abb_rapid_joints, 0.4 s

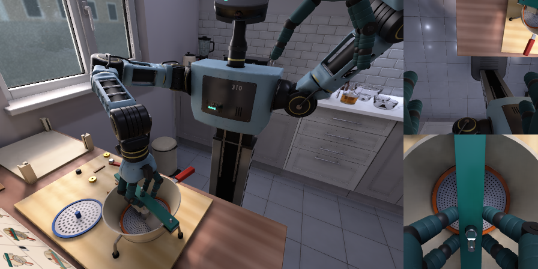R joints 104 27 -105 92 -78 81 76, 491 -85 1014, 0 0 -100, -97 25 0, 20, tips 19 -18 130, 19 18 130, -19 18 131, -19 -18 131. L joints -6 147 46 83 -30 114 -54, 344 226 1382, 0 0 -100, 0 -100 0, 112, tips 19 66 131, 19 -66 131, -19 -66 131, -19 66 131. Torso joints 732. Base. Camera 751 203 1422, -78 -36 -51, -44 90 4
T_ROB_R: MoveAbsJ [104.2,27.3,-105.2,91.5,-77.7,81.3,76.3], vmax, fine, tool0;
T_ROB_R: g_MoveTo 20.0;
T_ROB_R: Set_thumb [18.6,-18.1,130.1];
T_ROB_R: Set_index [18.6,18.2,130.4];
T_ROB_R: Set_middle [-18.6,18.2,130.7];
T_ROB_R: Set_ring [-18.6,-18.1,130.5];
T_ROB_L: MoveAbsJ [-6.2,146.6,45.8,83.4,-30.2,114.2,-54.4], vmax, fine, tool0;
T_ROB_L: g_MoveTo 111.7;
T_ROB_L: Set_thumb [18.6,66.1,131.0];
T_ROB_L: Set_index [18.6,-66.1,131.0];
T_ROB_L: Set_middle [-18.6,-66.1,131.0];
T_ROB_L: Set_ring [-18.6,66.1,131.0];
Set_torso [731.7];
Set_base [0.0,0.0,0.0];

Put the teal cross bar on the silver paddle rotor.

T_ROB_R: MoveAbsJ [103.8,27.3,-105.3,91.4,-78.0,80.9,76.3], vmax, fine, tool0;
T_ROB_R: g_MoveTo 30.4;
T_ROB_R: Set_thumb [18.6,-24.2,130.4];
T_ROB_R: Set_index [18.6,24.3,130.7];
T_ROB_R: Set_middle [-18.6,24.1,130.9];
T_ROB_R: Set_ring [-18.6,-23.4,130.7];
Set_base [-0.3,-0.1,0.0];
